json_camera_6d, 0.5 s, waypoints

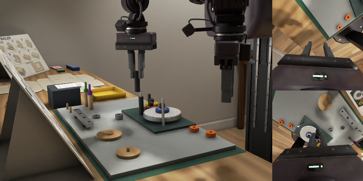R 2 -49 955, 3 97 23, -94 -5 35, 15. L 204 8 724, 4 97 22, 35 -22 91, 42. Base. Camera 342, -3 -97 -23
{"right": {"position": [0.002, -0.049, 0.955], "rotation": [-0.353, 0.221, -0.909, -0.935, -0.053, 0.350], "gripper": 0.015}, "left": {"position": [0.204, 0.008, 0.724], "rotation": [-0.935, -0.046, 0.351, 0.352, -0.222, 0.909], "gripper": 0.042}, "base": [0.000, 0.000, 0.000]}

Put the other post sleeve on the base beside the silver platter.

{"right": {"position": [0.073, -0.045, 0.905], "rotation": [-0.352, 0.220, -0.910, -0.936, -0.049, 0.350], "gripper": 0.000}, "left": {"position": [0.204, 0.009, 0.724], "rotation": [-0.935, -0.046, 0.351, 0.352, -0.223, 0.909], "gripper": 0.042}, "base": [0.000, 0.000, 0.000]}
